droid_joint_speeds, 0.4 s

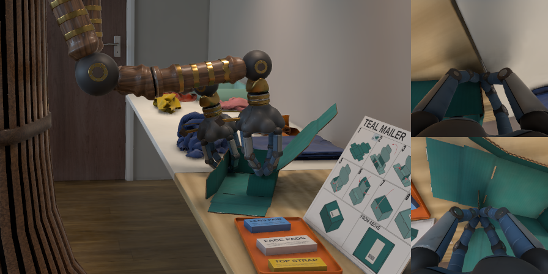R joints 18 20 -39 84 12 -93 -35, 682 -123 889, 10 4 -99, 55 83 9, 7, tips 0 -13 179, 13 0 179, 0 13 179, -13 0 179. L joints 3 -4 -20 97 -11 -80 -31, 562 135 815, 26 8 -96, -66 74 -11, 10, tips 0 10 173, 11 -1 173, 0 -19 173, -13 2 173. Torso joints 576. Base. Camera 738 -1822 1323, -12 97 -20, 99 13 3

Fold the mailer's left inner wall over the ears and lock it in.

[0.01, -0.05, -0.01, 0.02, -0.03, 0.02, -0.01, 0.97, 0.000, 0.004, -0.002, 0.000, 0.000, 0.000, 0.000, 0.000, 0.000, 0.000, 0.000, 0.000, 0.00, 0.00, 0.00, 0.00, 0.00, 0.00, 0.00, 1.00, 0.000, 0.000, 0.000, -0.005, 0.000, -0.002, 0.001, 0.005, 0.000, 0.005, 0.000, -0.003, 0.000, 0.000, 0.000, 0.000]
